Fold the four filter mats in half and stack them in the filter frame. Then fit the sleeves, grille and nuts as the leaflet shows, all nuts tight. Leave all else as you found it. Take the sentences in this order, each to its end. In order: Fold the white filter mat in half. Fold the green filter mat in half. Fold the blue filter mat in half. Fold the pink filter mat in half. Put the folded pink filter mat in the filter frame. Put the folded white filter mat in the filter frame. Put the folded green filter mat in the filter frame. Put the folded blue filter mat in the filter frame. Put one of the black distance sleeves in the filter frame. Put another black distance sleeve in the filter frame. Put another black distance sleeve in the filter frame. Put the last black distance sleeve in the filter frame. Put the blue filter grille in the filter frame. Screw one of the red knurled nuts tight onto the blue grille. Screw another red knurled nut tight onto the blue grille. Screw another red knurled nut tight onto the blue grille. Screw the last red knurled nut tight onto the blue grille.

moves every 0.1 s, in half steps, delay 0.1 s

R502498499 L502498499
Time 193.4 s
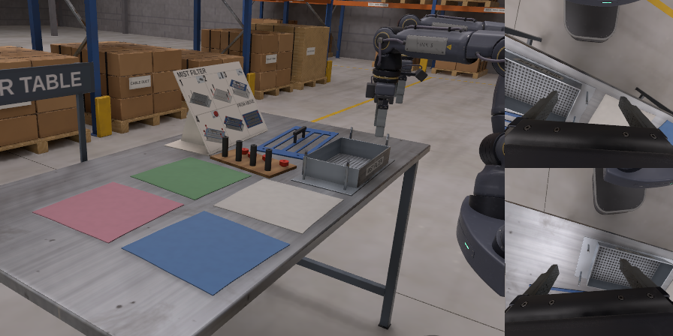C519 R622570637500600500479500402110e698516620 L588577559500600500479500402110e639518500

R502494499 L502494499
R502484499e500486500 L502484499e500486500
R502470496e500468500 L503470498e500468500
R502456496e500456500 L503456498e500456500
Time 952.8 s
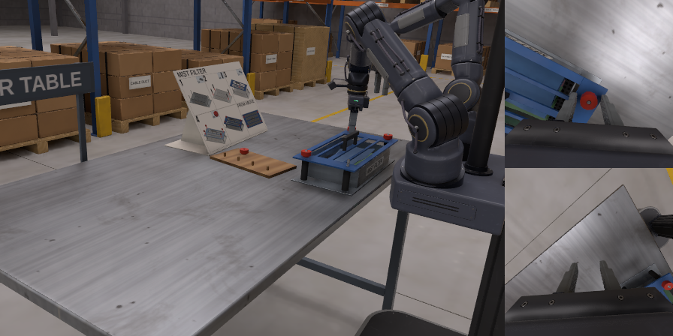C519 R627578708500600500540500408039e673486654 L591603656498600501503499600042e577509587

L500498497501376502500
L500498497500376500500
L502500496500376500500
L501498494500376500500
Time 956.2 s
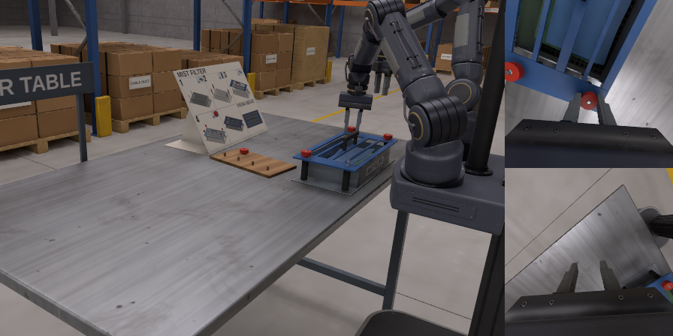C519 R627578708500600500540500408039e673486654 L591603656498600499405498531027e590504589

L500498497500580500500
L500498497500580500500
L500498497500578500500
L500498497500580500500
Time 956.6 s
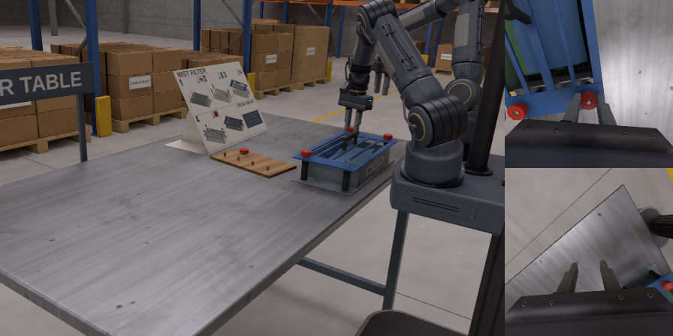C519 R627578708500600500540500408039e673486654 L591603656498600500437499578027e585506588

L500498497500580500500
L500498497500580500500
L500498497500578500500
L500498497500580500500
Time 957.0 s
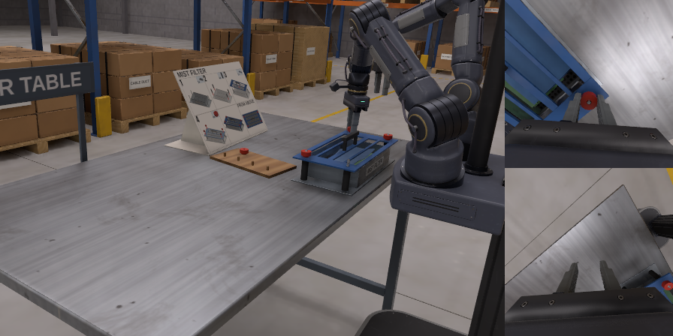C519 R627578708500600500540500408039e673486654 L591603656498600501490499599027e580508587

L500498497500578500500
L500498497500580500500
L500498497498578501500
L500498497498580501500
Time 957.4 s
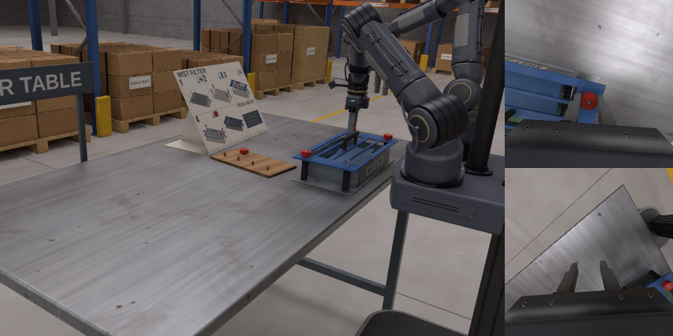C519 R627578708500600500540500408039e673486654 L591603656499600502545499589027e575511586

L500498497499578498500
L500498497499578498500
L500498497500558500500
hold
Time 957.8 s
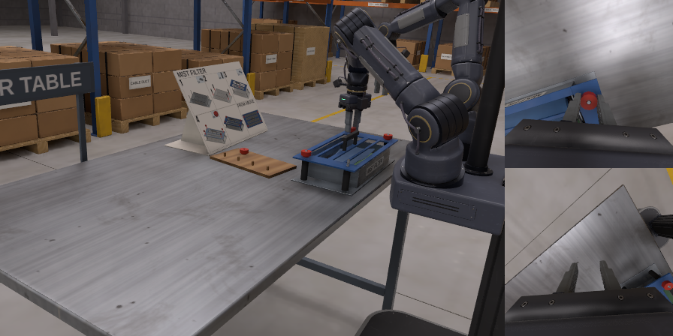C519 R627578708500600500540500408039e673486654 L591603656500600501585499552027e570514586

L500498497500506500500
hold
hold
L500498497500500500515
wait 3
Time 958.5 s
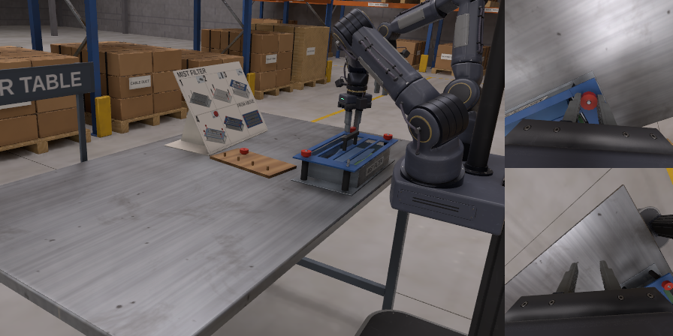C519 R627578708500600500540500408039e673486654 L591603656500600501588499547027e569515586

hold
hold
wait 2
L502498496500500500495
hold
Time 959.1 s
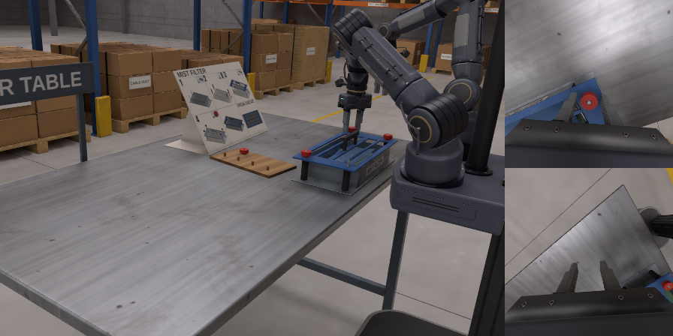C519 R627578708500600500540500408039e673486654 L591603656500600501588500547042e569515586

L500498497500500500495
hold
L500500497500500500495
hold
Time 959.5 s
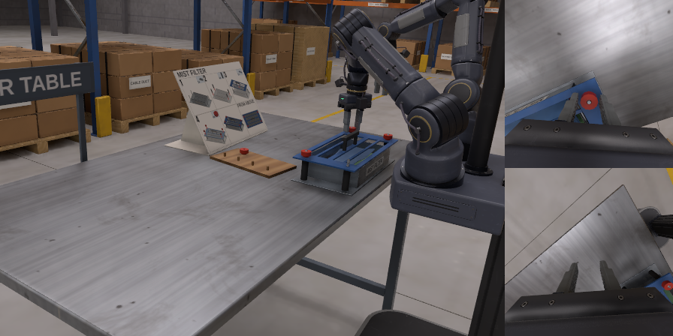C519 R627578708500600500540500408039e673486654 L591603656500600501588500547037e569515586

L500498497500500500495
L500498497501500502495
hold
L500498497500500500495
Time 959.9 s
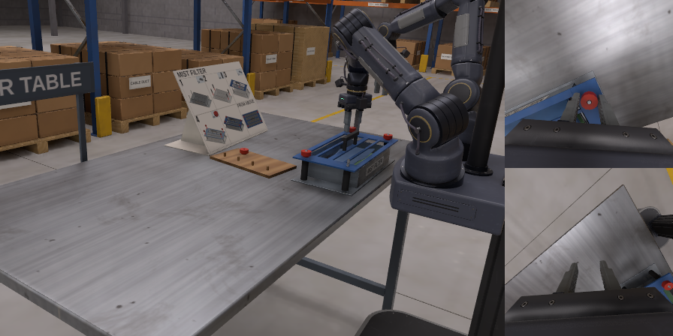C519 R627578708500600500540500408039e673486654 L591603656499600501588500547032e570515586

hold
L500498497500500500495
hold
L500498497500500500495
L500498497500500500504
hold
hold
hold
L500498497500500500515
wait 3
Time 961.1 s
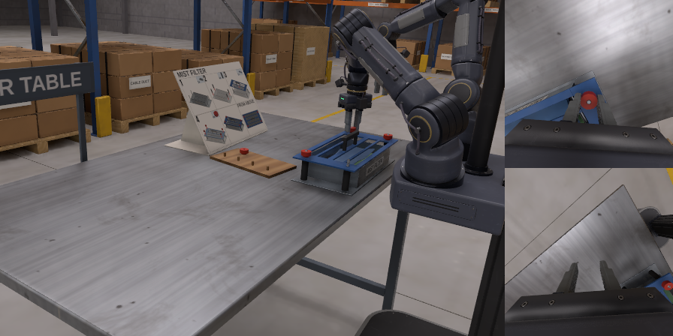C519 R627578708500600500540500408039e673486654 L591603656500600501588500547027e570515586

hold
hold
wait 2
L500500497500486500500
L500500497500440500500
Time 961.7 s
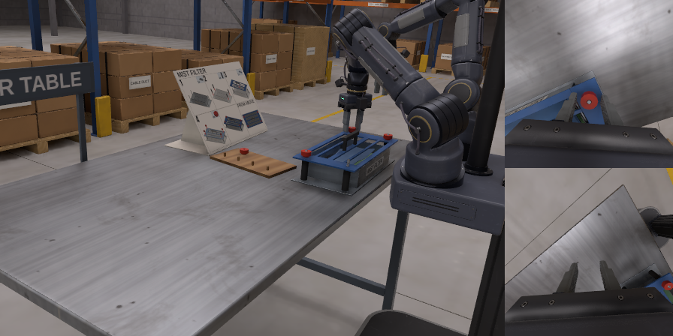C519 R627578708500600500540500408039e673486654 L591603656500600501588500547042e570515586

L502498499502398499500
L503496498502380499500
L502498496500378497500
L500498497499374498500
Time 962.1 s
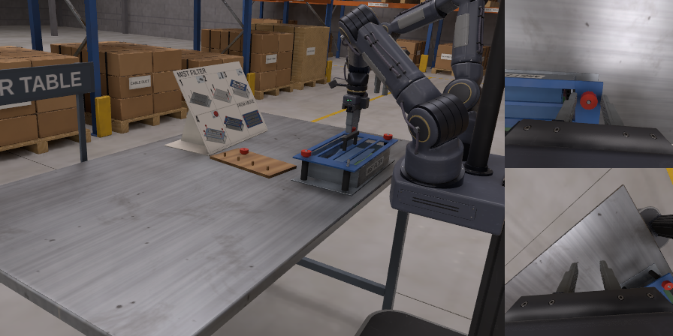C519 R627578708500600500540500408039e673486654 L592603656500600501547499588042e574511586

L500500497500374500500
L500498497500376500500
L500498497502374499500
L499498498502374499500
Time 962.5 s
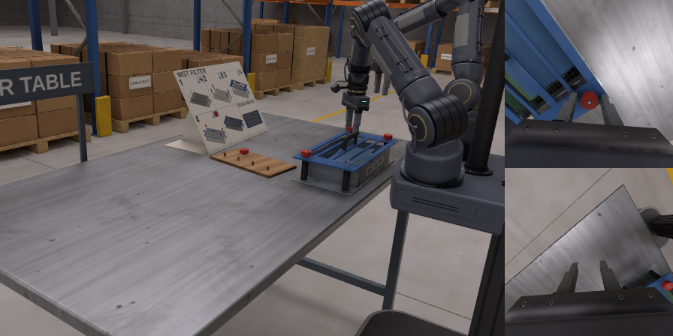C519 R627578708500600500540500408039e673486654 L592603656500600501460499592042e581507587

L500498497500376497500
L500498497500376497500
L502498499502374499500
L502498499500376500500
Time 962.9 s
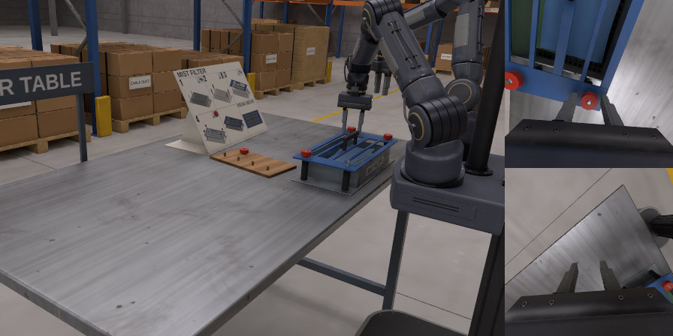C519 R627578708500600500540500408039e673486654 L591603656500600502403500525042e589503588

L500498497499390498500
L500498497499436498500
L500500497500478500500
L500500497
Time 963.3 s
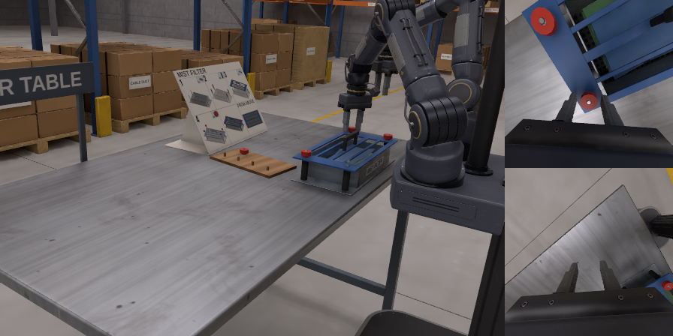C519 R627578708500600500540500408039e673486654 L592603656500600501411500454042e596502589

hold
hold
L500498497502500499495
hold
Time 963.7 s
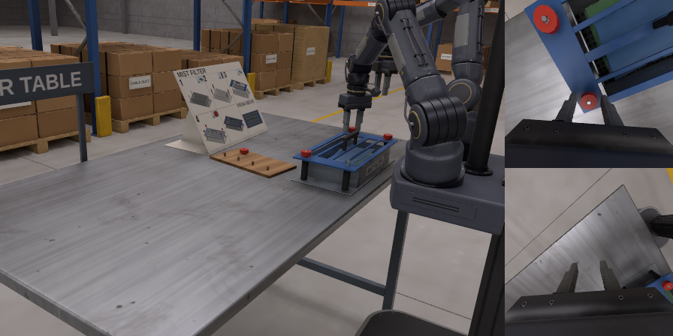C519 R627578708500600500540500408039e673486654 L591603656500600501412500453042e597502589

L500498497500500500495
hold
L502498496500500500495
hold
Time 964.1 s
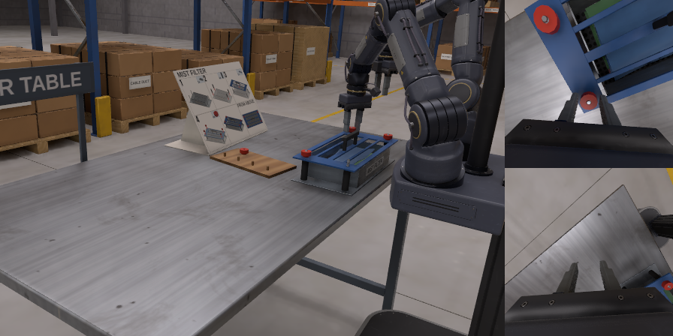C519 R627578708500600500540500408039e673486654 L591603656500600501412501453037e596502589

L500498497500500500495
hold
L500498497501500502495
L500498497501500502495
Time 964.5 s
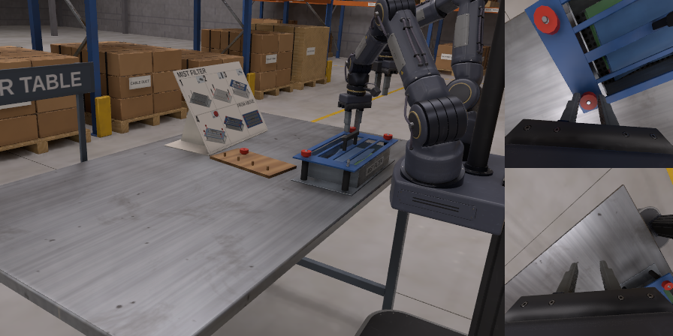C519 R627578708500600500540500408039e673486654 L591603656500600501412501453032e596502589

hold
L500500497500500500495
hold
hold
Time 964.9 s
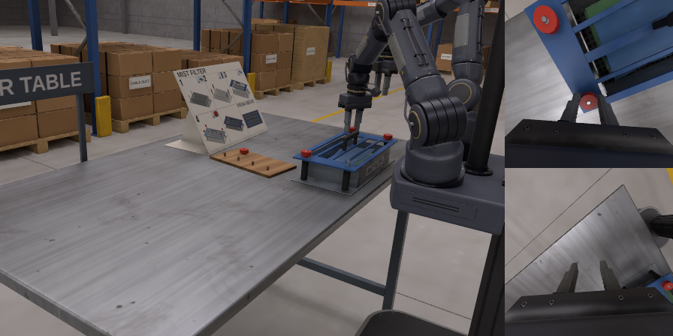C519 R627578708500600500540500408039e673486654 L591603656499600502412500453032e597501589

L500498497500500500495
L500498497500500500495
hold
L500498497500500500495
L500498497500500500504
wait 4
L500498497500504500500
L500498497500516500500
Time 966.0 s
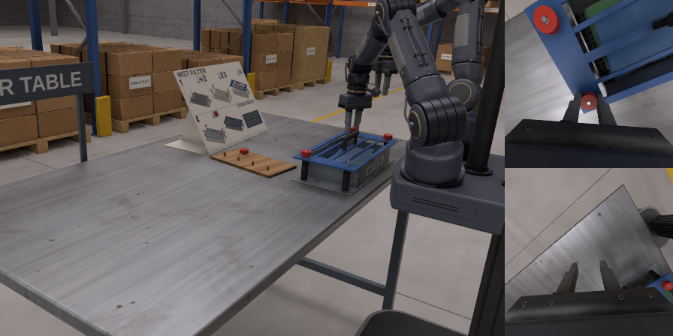C519 R627578708500600500540500408039e673486654 L592603656500600501412500453027e597502589

L500498497500528500500
L500498497500532500500
L500498497500532500500
L500498497500532500500
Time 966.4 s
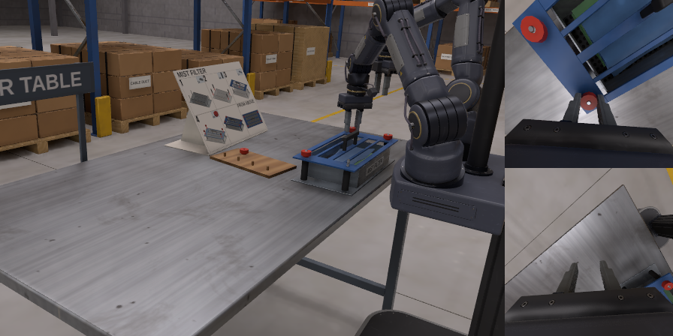C519 R627578708500600500540500408039e673486654 L592603656500600501404500471027e595502589

L500498497500532500500
L500498497500532500500
L500498497500532500500
L500498497500532500500
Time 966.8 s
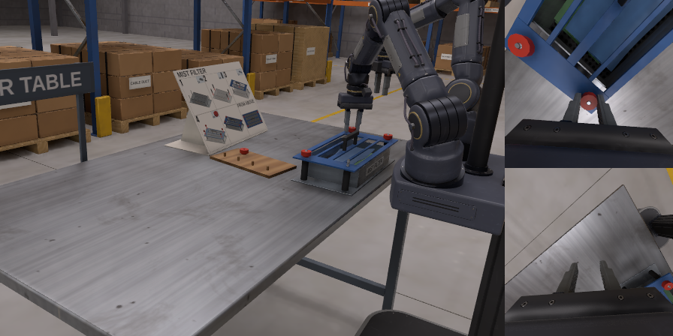C519 R627578708500600500540500408039e673486654 L591603656500600501400500493027e592502588

L500498497501532502500
L500498497501532502500
L500498497500532500500
L500498497500532500500
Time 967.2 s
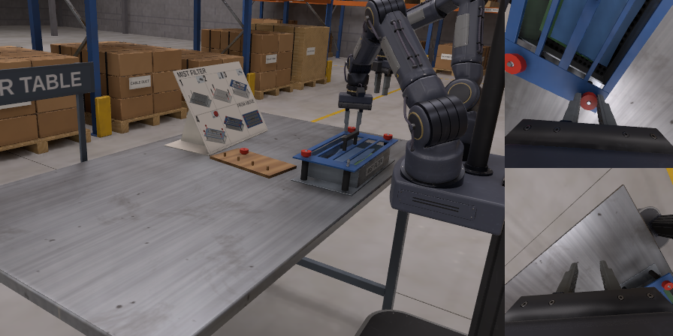C519 R627578708500600500540500408039e673486654 L591603656500600502401500517027e590503588

L500498497501532502500
L500498497501532502500
L500498497498532501500
L500498497498532501500
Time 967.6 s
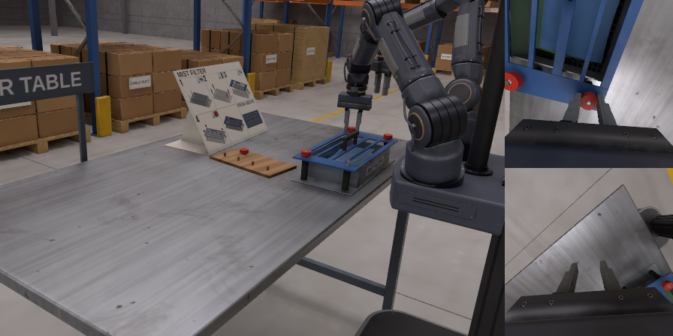C519 R627578708500600500540500408039e673486654 L591603656500600502408500539027e588504587

L500498497501528502500
L500498497501516502500
hold
hold
